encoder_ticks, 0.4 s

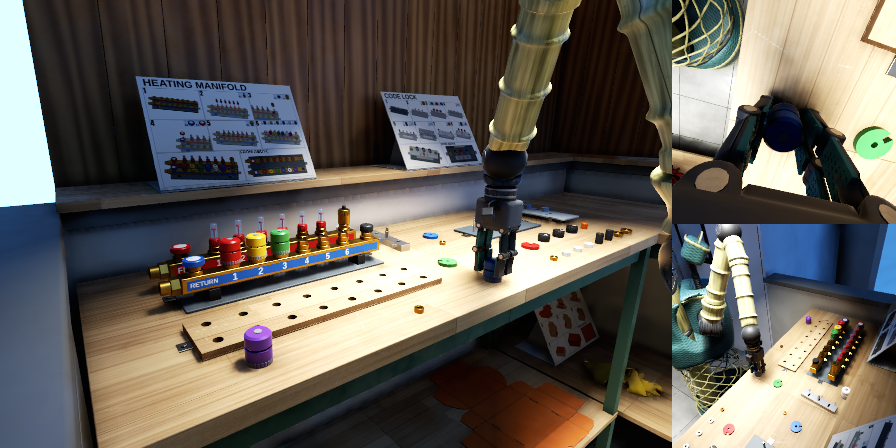R joints 158 0 -69 141 36 -36 -135, 257 -560 918, 0 0 -100, 62 -79 0, 37. Torso joints 493. Base. Camera 555 281 1218, 6 -97 -25, -100 -6 0
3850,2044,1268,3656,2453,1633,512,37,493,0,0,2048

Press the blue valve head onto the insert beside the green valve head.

3847,1970,1235,3619,2418,1522,548,1,493,0,0,2048
